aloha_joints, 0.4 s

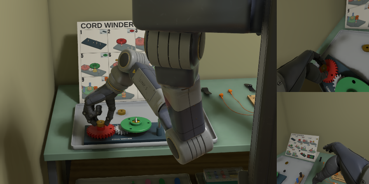R joints -4 33 -1 100 37 -73 12, 567 -12 1089, 16 68 -72, 92 15 35, 96, tips 15 -12 123, 21 106 124, 4 106 125, -13 107 122, -28 104 102. L joints -9 25 42 90 -43 -82 43, 444 456 857, -1 -1 -100, -16 -99 1, 20, tips 16 -30 123, 23 -65 125, 6 -65 125, -10 -40 59, -21 -40 54. Torso joints 612. Base. Camera -781 150 1499, 91 14 -40, 15 -99 -1
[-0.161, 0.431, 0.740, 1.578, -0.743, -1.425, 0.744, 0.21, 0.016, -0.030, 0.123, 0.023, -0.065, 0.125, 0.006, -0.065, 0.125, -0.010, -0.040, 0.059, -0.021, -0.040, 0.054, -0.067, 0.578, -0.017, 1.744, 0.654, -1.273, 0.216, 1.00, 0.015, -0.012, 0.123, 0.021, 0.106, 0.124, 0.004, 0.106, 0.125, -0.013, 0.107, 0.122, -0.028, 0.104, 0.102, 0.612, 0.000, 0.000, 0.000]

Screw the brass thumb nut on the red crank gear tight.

[0.100, 0.307, 0.689, 1.700, -0.023, -1.319, -0.286, 0.06, 0.016, -0.041, 0.120, 0.022, -0.058, 0.123, 0.006, -0.058, 0.123, -0.010, -0.041, 0.057, -0.021, -0.041, 0.052, -0.067, 0.578, -0.016, 1.743, 0.654, -1.272, 0.215, 1.00, 0.015, -0.012, 0.123, 0.021, 0.106, 0.124, 0.004, 0.106, 0.125, -0.013, 0.107, 0.122, -0.028, 0.104, 0.102, 0.612, 0.000, 0.000, 0.000]
